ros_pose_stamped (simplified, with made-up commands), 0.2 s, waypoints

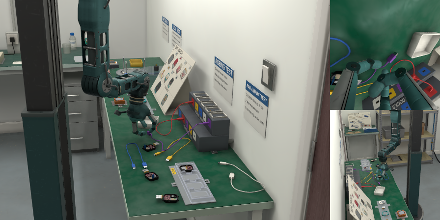R 234 241 41, 29 36 -89, 59 67 46, 21, tips 0 -18 147, -18 -11 99, -15 9 152. Base. Camera 294 -1477 775, 1 94 -35, 100 -1 1
pose: {position: {x: 0.2344, y: 0.2409, z: 0.0407}, orientation: {x: 0.340, y: 0.910, z: 0.224, w: 0.075}}
gripper: {position: 0.0215}
thumb: {thumb_x: 0.0000, thumb_y: -0.0183, thumb_z: 0.1467}
index: {index_x: -0.0185, index_y: -0.0107, index_z: 0.0986}
middle: {middle_x: -0.0152, middle_y: 0.0088, middle_z: 0.1525}
base: {forward: 0.0000, left: 0.0000, turn_left: 0.000}

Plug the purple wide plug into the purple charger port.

pose: {position: {x: 0.2351, y: 0.2481, z: 0.0391}, orientation: {x: 0.296, y: 0.915, z: 0.243, w: 0.129}}
gripper: {position: 0.0212}
thumb: {thumb_x: 0.0000, thumb_y: -0.0181, thumb_z: 0.1467}
index: {index_x: -0.0186, index_y: -0.0108, index_z: 0.0992}
middle: {middle_x: -0.0151, middle_y: 0.0086, middle_z: 0.1525}
base: {forward: 0.0001, left: 0.0000, turn_left: 0.000}
